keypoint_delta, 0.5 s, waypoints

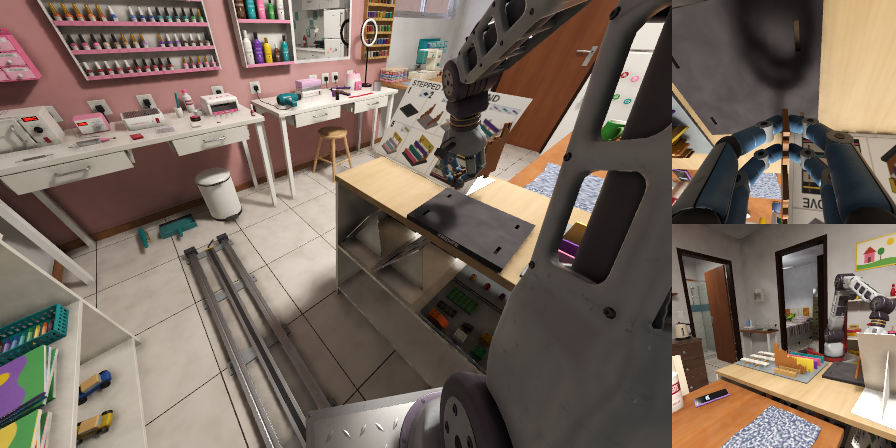R 338 304 543, 32 94 10, -55 10 83, 0, tips 19 -6 145, 18 9 146, -18 8 146, -18 -7 145. Base. Camera 407, 0 66 75, 100 0 0

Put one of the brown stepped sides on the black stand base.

R449526523525489490522495486t500530480i500457466m500458467r500541468 B500500500
